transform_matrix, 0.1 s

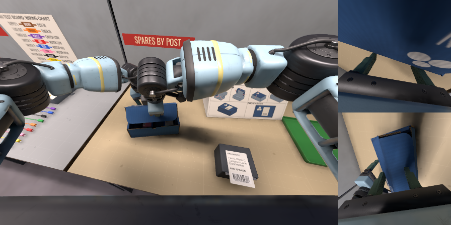R 497 49 173, 42 5 -91, -90 -9 -42, 50. L 632 109 67, 13 -20 -97, -10 97 -22, 90. Base. Head 0 48. Camera 170 0 507, 67 0 -74, 0 -100 0
right matrix: 0.103 -0.902 0.420 0.497 -0.995 -0.092 0.048 0.049 -0.005 -0.423 -0.906 0.173; gripper: 0.050
left matrix: -0.986 -0.099 0.135 0.632 -0.125 0.971 -0.201 0.109 -0.111 -0.215 -0.970 0.067; gripper: 0.090
base: 0.000 0.000 0.000
head: -0.002 0.838

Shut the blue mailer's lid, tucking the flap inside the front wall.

right matrix: 0.104 -0.874 0.474 0.498 -0.995 -0.088 0.056 0.049 -0.007 -0.478 -0.879 0.167
left matrix: -0.986 -0.099 0.134 0.631 -0.125 0.972 -0.201 0.110 -0.110 -0.215 -0.970 0.067
